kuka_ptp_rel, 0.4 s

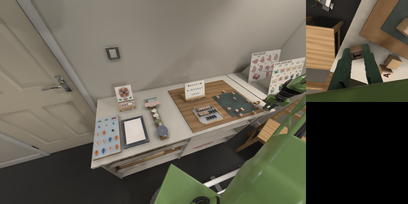R joints 18 54 76 0 50 -18, 983 -295 8, 0 0 -100, -1 100 0, 23. Torso joints 565. Base. Camera 8 237 687, 59 36 -73, 52 -85 0

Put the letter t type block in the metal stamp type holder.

PTP_REL {A1 -0.10, A2 -1.26, A3 -0.18, A4 0.00, A5 1.44, A6 -0.40}
GRIP(0.0)
